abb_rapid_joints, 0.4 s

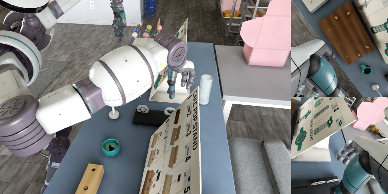R joints -38 110 85 97 105 -65 -12, 760 -393 154, -1 0 -100, 78 63 0, 72, tips 22 12 153, 33 105 154, 9 105 154. L joints 148 54 -91 120 128 -78 138, 554 40 225, -29 -84 -45, -14 -42 89, 84, tips 22 14 152, 22 -126 154, 8 -55 93. Torso joints 291. Base. Camera 512 -1084 667, 13 79 -61, 98 -17 -1
T_ROB_R: MoveAbsJ [-37.5,109.6,85.4,97.3,104.9,-64.5,-12.3], vmax, fine, tool0;
T_ROB_R: g_MoveTo 72.0;
T_ROB_R: Set_thumb [21.7,12.2,153.1];
T_ROB_R: Set_index [33.1,104.5,154.4];
T_ROB_R: Set_middle [8.7,104.8,154.3];
T_ROB_L: MoveAbsJ [147.8,53.6,-90.9,120.1,127.5,-78.1,138.2], vmax, fine, tool0;
T_ROB_L: g_MoveTo 83.8;
T_ROB_L: Set_thumb [21.6,14.0,151.7];
T_ROB_L: Set_index [21.9,-125.7,154.0];
T_ROB_L: Set_middle [8.3,-54.6,92.9];
Set_torso [291.2];
Set_base [0.0,0.0,0.0];

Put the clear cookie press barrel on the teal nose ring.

T_ROB_R: MoveAbsJ [-39.3,122.3,87.5,81.8,109.0,-66.3,-20.3], vmax, fine, tool0;
T_ROB_R: g_MoveTo 71.8;
T_ROB_R: Set_thumb [21.7,12.4,153.1];
T_ROB_R: Set_index [33.1,104.3,154.4];
T_ROB_R: Set_middle [8.8,104.5,154.2];
T_ROB_L: MoveAbsJ [147.8,53.7,-90.9,120.2,127.6,-78.0,138.2], vmax, fine, tool0;
T_ROB_L: Set_thumb [21.8,13.6,152.4];
T_ROB_L: Set_index [21.7,-129.6,152.5];
T_ROB_L: Set_middle [8.3,-54.8,93.4];
